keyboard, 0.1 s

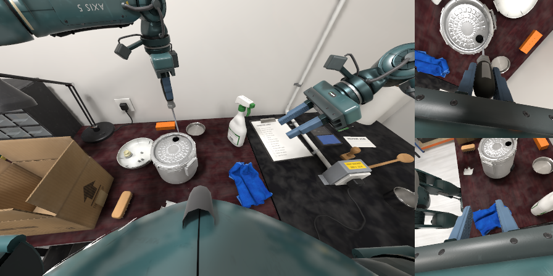R 212 248 269, -71 71 -4, -5 0 100, 42. L -127 230 411, 0 100 2, -39 -2 92, 28. Base. Head -2 47. Camera 577, 0 74 68, 100 0 0

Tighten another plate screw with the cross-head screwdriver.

L> a12 r1 w1 q1 x27
